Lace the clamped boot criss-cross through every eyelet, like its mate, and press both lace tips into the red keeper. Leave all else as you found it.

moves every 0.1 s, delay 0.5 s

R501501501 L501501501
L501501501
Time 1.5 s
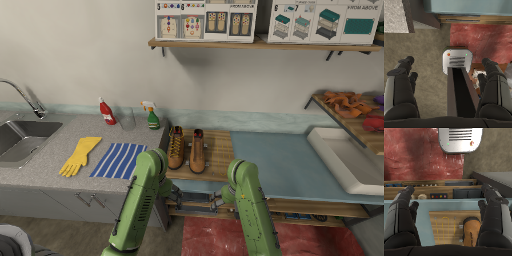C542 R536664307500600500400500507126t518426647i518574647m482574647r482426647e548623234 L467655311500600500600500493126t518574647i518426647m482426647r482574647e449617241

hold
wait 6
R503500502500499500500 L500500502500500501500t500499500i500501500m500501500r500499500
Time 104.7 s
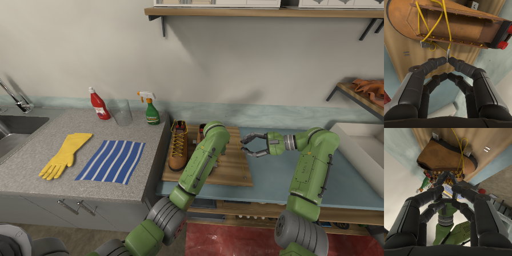C542 R556621353421550535499556417013t518485646i518515646m482515647r482485646e569620270 L530639366529584545489456589001t518508646i518490646m482494646r482506646e476625282

R493492504487499513500 L492489498493502483500
R493491504488499513500 L492489498493502482500t500494497i500508496m500508496r500492496
R493491504488500513500 L493489499493502482500i500509496m500509496r500491496
R493491504487500513500 L493489499493502483500i500510496r500490495
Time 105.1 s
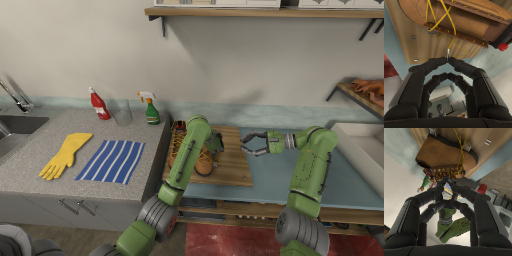C542 R554620354416546530494547412013t518485646i518515646m482515647r482485646e571616273 L529634364549580536482469593001t518507646i518490646m482494646r482505646e469626284

R493491504487499513500 L493490498492502483500t500495498i500508497m500508496r500492496
R493491504487499513500 L493490498492502483500i500507497m500507497r500493497
R493492504488499513500 L493490499493502483500t500496499i500506498m500506498r500494498
R493492504488500513500 L493489499493502482500t500495498i500507497m500507497r500493497
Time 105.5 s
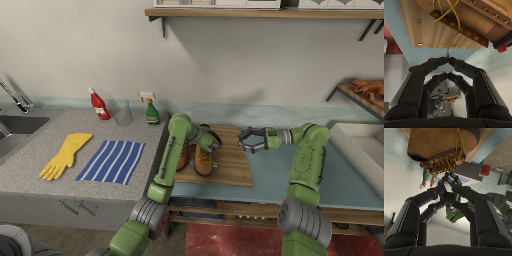C542 R550615356408533521488528405013t518485646i518515646m482515647r482485646e572612277 L526629363569567526478484596001t518507646i518490646m482494646r482505646e462627284

R492493503487500513500 L493489498493502482500t500494497i500508497m500509496r500492496
R490493503487499513500 L493489498493502483500t500493497i500509497r500491496
R487495502487499513500 L493490498493502483500t500496498i500506498m500506497r500494497
R484498501488499512500 L493490498493502482500t500497499m500505498r500495498
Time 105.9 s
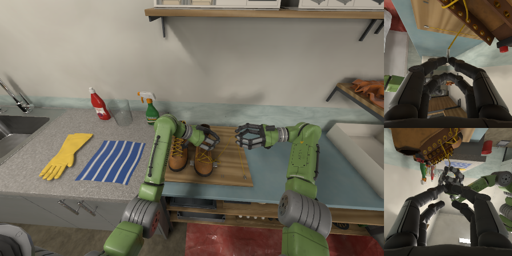C542 R547611358403519515486507401013t518485646i518515646m482515647r482485646e573609281 L523623362584551518479501598001t518507646i518490646m482494646r482506646e457628285

R481501500489500511500 L493490498493501482500t500496498m500506497r500494497
R480503498491500510500 L494490498493501483500m500505498r500495498
R480505497492500509500 L494490498493502483500m500507497r500494497
R481506497493500507500 L495490498493502482500t500497499i500505498m500505498r500495498
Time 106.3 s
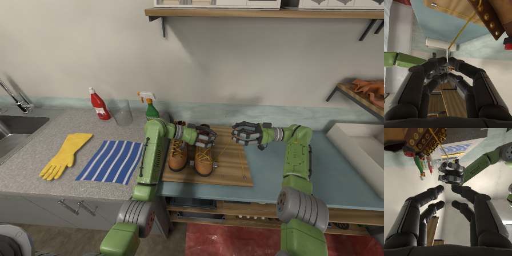C542 R542607360401502512488485402013t518485646i518515646m482515647r482485646e571609283 L520618362595529511484517597001t518507646i518490646m482494646r482505646e453630284

R482507497494499506500 L495490498493502482500t500496499i500506498
R484506497495499506500 L495490498493502484500t500497499i500505498
R490504498497500504500 L497494498496501490500
hold
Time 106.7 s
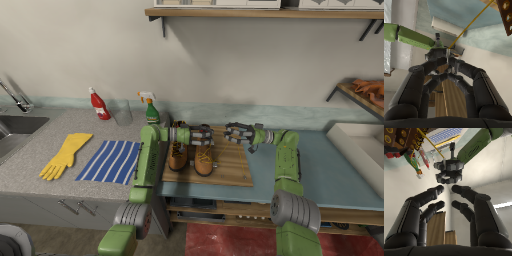C542 R534607360401489512492469405013t518485646i518515646m482515647r482485646e566614281 L516612362600505507492530595001t518507646i518490646m482493646r482506646e451632283

hold
hold
hold
hold
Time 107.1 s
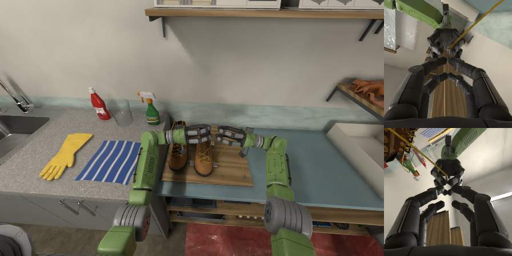C542 R526610359403481513496460409013t518485646i518515646m482515647r482485646e563617278 L514608361598482505503541591002t518508647i518490646m482493646r482506646e450633282

hold
hold
hold
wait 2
R496502498
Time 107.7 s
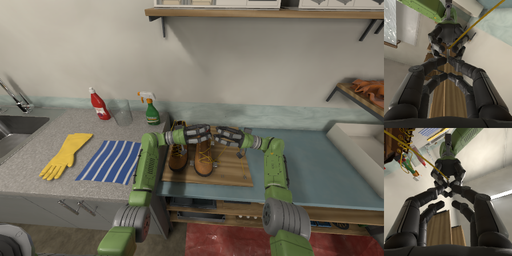C542 R525610359403481513496460409013t518485646i518515646m482515647r482485646e563617278 L514607361598480505503541591002t518508647i518490646m482493646r482506646e450634282

R491504497
R489504497
R490504497
R494503498
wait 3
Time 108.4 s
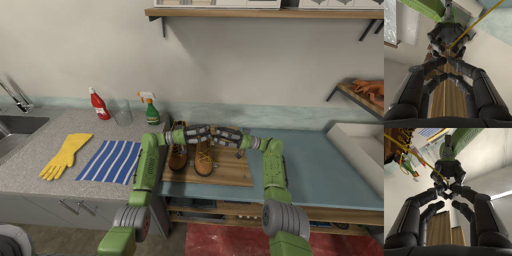C542 R522611359403481513496460409013t518485646i518515646m482515647r482485646e561618277 L514607361598480505503541591002t518508647i518490646m482493646r482506646e450634282

Rt500505500i500495500m500495500r500504500
hold
Rt500505500m500495500r500504500
Rt500505500i500495500m500495500r500505500
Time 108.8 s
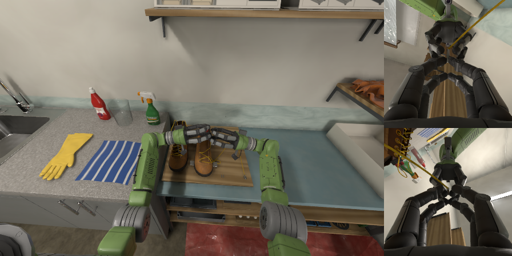C542 R520611359403481513496460409013t518485646i518515646m482515647r482485646e560618277 L514607361598480505503541591002t518508647i518490646m482493646r482506646e450634282

Rt500505500i500495500m500495500
Rt500499500i500499500m500495500r500505500
Ri500500499m500495500r500505500
Rt500499499m500494500r500505500 L501500498
Rm500494499r500506499
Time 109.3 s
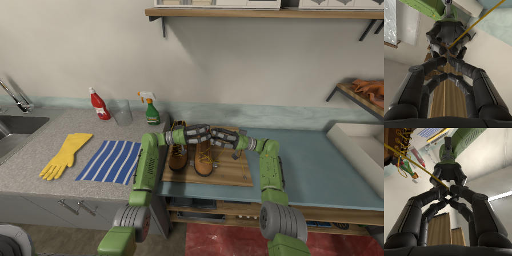C542 R520611359403481513496460409004t518490647i518511647m482510647r482489646e560618277 L514607361598480505503541591002t518508647i518490646m482493646r482506646e450634282

Rr500507499
Rt500503499i500495498m500493496r500507497
Rt500506497i500490496m500488494r500511494
Rt500506498
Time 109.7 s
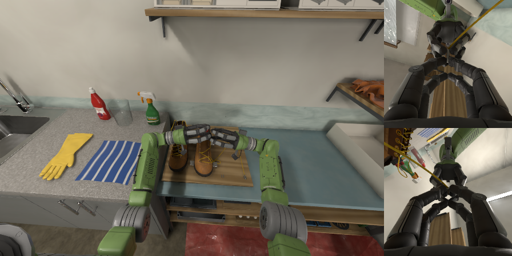C542 R520611359403481513496460409004t518490647i518510647m482506648r482493647e560618277 L514607361598480505503541591002t518508647i518490646m482493646r482506646e450634282

hold
Ri500492497
hold
hold
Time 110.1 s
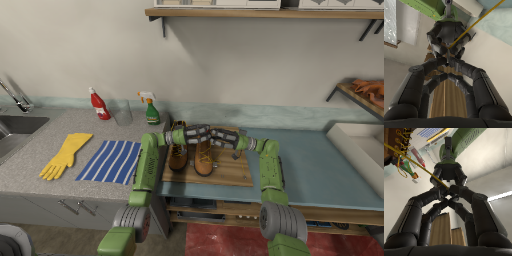C542 R520611359403481513496460409003t518491646i518510646m482506648r482494648e560618277 L514607361598480505503541591002t518508647i518490646m482493646r482506646e450634282

Lt500498499i500502499m500503499r500497499
Lt499500500i500501500m500501500r500499500
Lt500501500i500499500m500499500r500501500
Lt500502500i500498500m500498500r500502500
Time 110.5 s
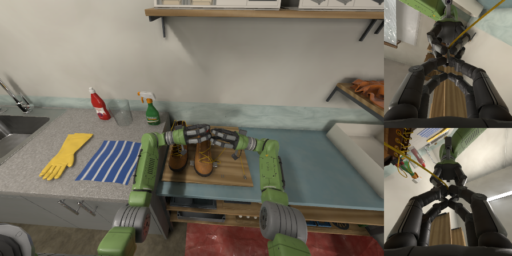C542 R520611359403481513496460409001t518492646i518509646m482505647r482494647e560618277 L514607361598480505503541591002t518508647i518490646m482493646r482506646e450634282

Lt500502500i500497500m500498500r500502500
Lt500503500i500497500m500497500r500503500
Lt500505500i500495500m500494500r500507500
Li500498500
Lm500496500
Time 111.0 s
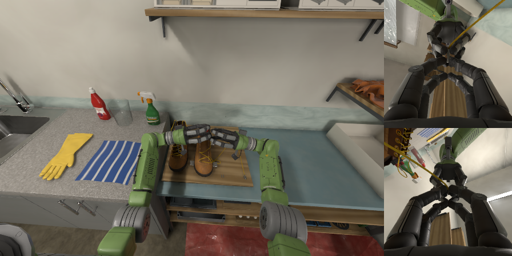C542 R520611359403481513496460409001t518492646i518509646m482505647r482494647e560618277 L514607361598480505503541591004t518509647i518489647m482492647r482507647e450634282

hold
hold
hold
R507491501499502499500t500509496i500487494m500483492r500516492 L492504498
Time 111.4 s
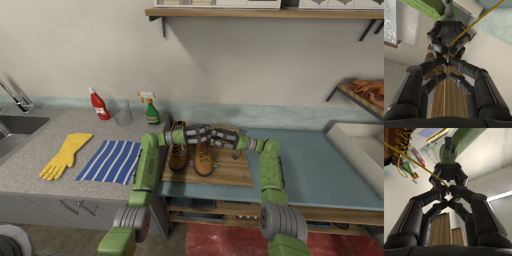C542 R520611359403481513496460409001t518492646i518509646m482505647r482494647e560618277 L514607361598480505503541591013t518514647i518485647m482487647r482513647e450634282

R514481504499505498500t500514493i500480490m500477487r500523488 L482507496501500501500
R520472507500507496500m500476487 L476509496505500504500
R524466509499509496500r500523487 L475509497510499509500
R526462510499510495500i500480490 L477507498514499511500
R526462510499510495500 L479506499515499512500
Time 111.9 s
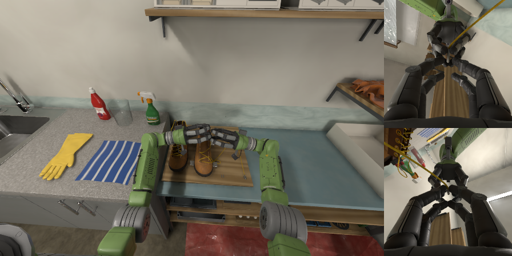C542 R520611359403481513496459409001t518492646i518509646m482505647r482494647e561618277 L513607361598480505503541591014t518515647i518485647m482485647r482515647e450634281

R527461510499510495500 L481505499515499513500
R526461510499510495500 L481505499515499513500
R526462510499510495500 L481505499515499512500
R526462510499511495500 L481505499515499513500
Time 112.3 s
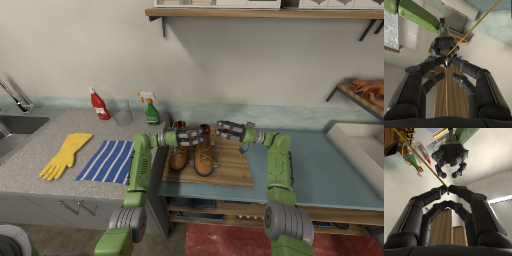C542 R529599363404487524483459411000t518492646i518508646m482504647r482494647e564614276 L503611360599488505499532595014t518515647i518485647m482485647r482515647e446634282

R526461510500511495500 L481505499515499513500
R526462510500510496500 L481505498514499512500
R526462510499510496500 L481505498514499512500
R526463509499510495500 L482506498515499513500
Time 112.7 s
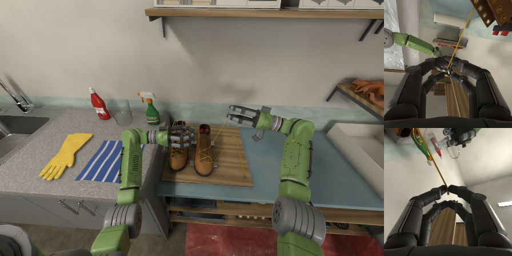C542 R540582368408495538467459415000t518492646i518508646m482504647r482494647e568607277 L494614360600504506494509599014t518515647i518485647m482485647r482515647e442632283

R523466508499509496500 L482505499515499513500
R520471507499507497500 L481505498515499512500
R516478506500506498500 L481506498515499512500
R513482505500504498500 L482506498515499513500
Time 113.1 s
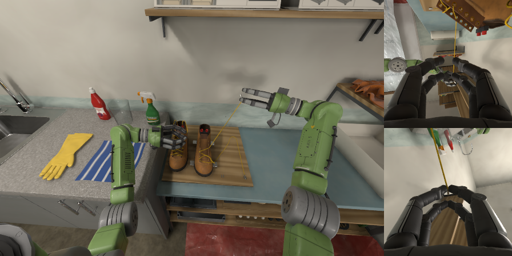C542 R552564374415503553450461422000t518492646i518508646m482504647r482494647e574598281 L484617360597522511493483598014t518515647i518485647m482485647r482515647e440631283

R511485503500503499500 L482505499514498512500
R510488502 L484505499513499511500
R508491502500502500500 L491503498508500507500
R507491502 L497501499
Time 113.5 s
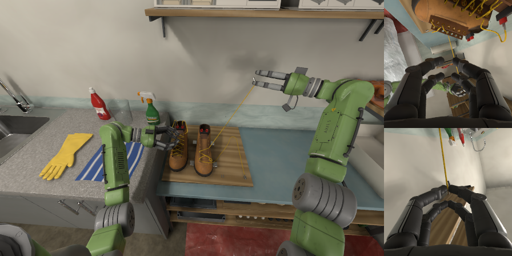C542 R561551378421508561441463428000t518492646i518508646m482504647r482494647e578589284 L475620360591536520496460592014t518515647i518485647m482485647r482515647e437632281

R507491502500501499500
R507492501500501499500
R505496500500501500500
hold
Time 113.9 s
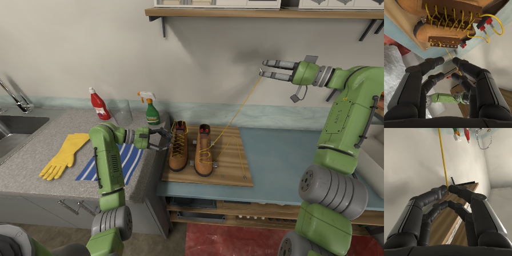C542 R564546379423509563439464430000t518492646i518508646m482504647r482494647e580584286 L468622361585544528501445583014t518515647i518485647m482485647r482515647e436633279

hold
hold
hold
hold
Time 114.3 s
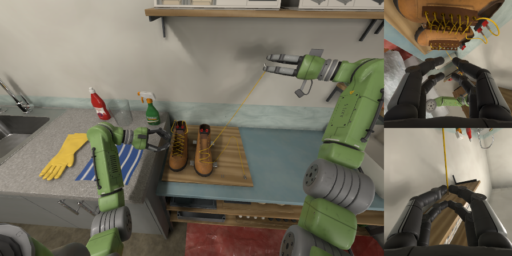C542 R566543380424510564437464431000t518492646i518508646m482504647r482494647e582581287 L467622361585545528502444583014t518515647i518485647m482485647r482515647e436633279

hold
R498511499501499497500t500512494i500482491m500479488r500521489
R494523500503497492500t500511495i500484492m500480489r500519490
R489535501504496488500t500510495i500485493m500482490r500518491
R487544501504495485500m500482491
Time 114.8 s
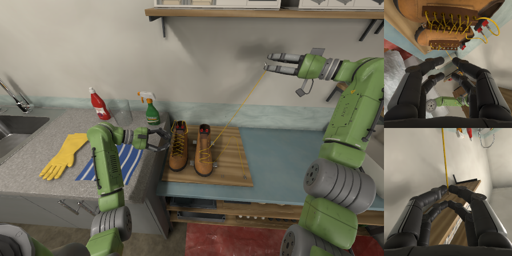C542 R566543381424509565437464431000t518492646i518508646m482504647r482494647e581581287 L468622361585545528502444583014t518515647i518485647m482485647r482515647e436633279

R486549501505495484500t500509496i500486494m500483491r500517492
R485550502505494484500i500487494
R485550502505494483500m500484492r500516492
R485550501505494483500
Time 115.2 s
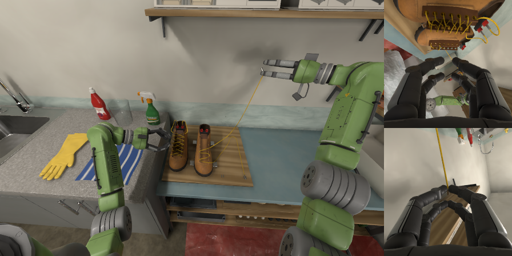C542 R563552381423515562436473428000t518492646i518508646m482504647r482494647e580585287 L468622361585545528502444583014t518515647i518485647m482485647r482515647e436633279

R485550501505495483500
R484550502505495483500
R484549502505494483500
R485550501505494483500
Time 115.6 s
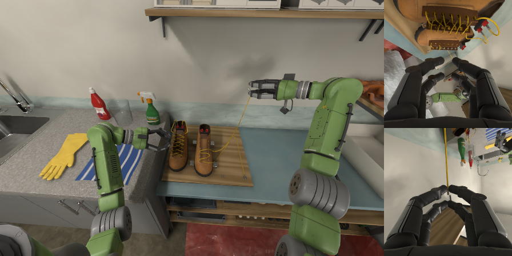C542 R556573382424529558438494422000t518492646i518508646m482504647r482494647e575594287 L468622361585545528502444583014t518515647i518485647m482485647r482515647e436633279

R484549500505495484500
R482546498505495484500e481519493
R479541494505495483500e479516489
R477538491505495483500e478517487
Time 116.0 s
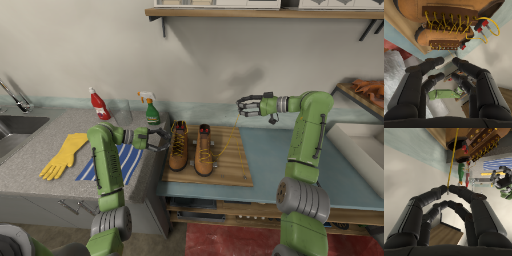C542 R549595383429544555446515417000t518492646i518508646m482504647r482494647e569604286 L468622361585545528502444583014t518515647i518485647m482485647r482515647e436633279

R475534488505494483500e478520486 Le498500501
R474530485505494483500
R472527484505495483500
R471526483505495484500
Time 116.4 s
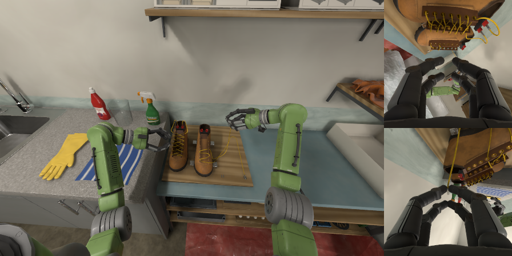C542 R540617382438558553460535415000t518492646i518508646m482504647r482494647e562612282 L468622360585545528502444583014t518515647i518485647m482485647r482515647e436633279

R470523485504495486500
R471518489504496489500
R472512493503497492500
R475508497502498494500
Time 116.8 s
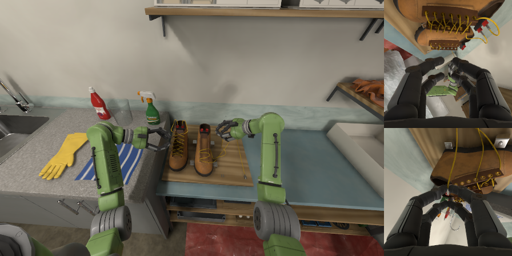C542 R529630377450569553478549416000t518492646i518508646m482504647r482494647e554620275 L468622361585545528502444583014t518515647i518485647m482485647r482515647e436632279

R481509499501499496500
R488513500500499498500
R495514501
R499513502
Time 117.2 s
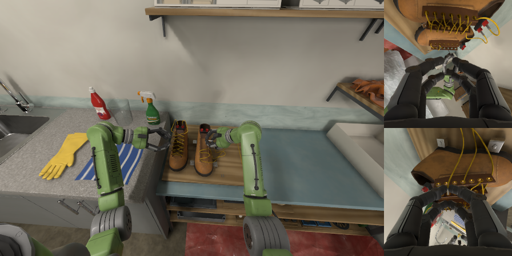C542 R518636373458573554490556417000t518492646i518508646m482504647r482494647e547625270 L468622361585545528502444583014t518515647i518485647m482485647r482515647e437632280

R501508501
hold
hold
hold
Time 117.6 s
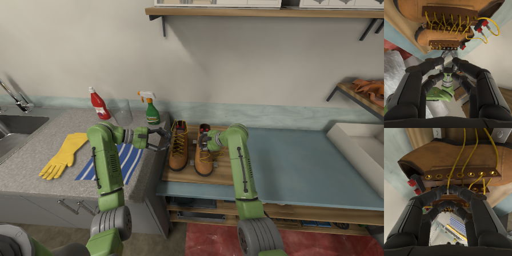C542 R512641374460574554494556418000t518492646i518508646m482504647r482494647e544626270 L468622361585545528502444583014t518515647i518485647m482485647r482515647e437632280

hold
hold
hold
hold
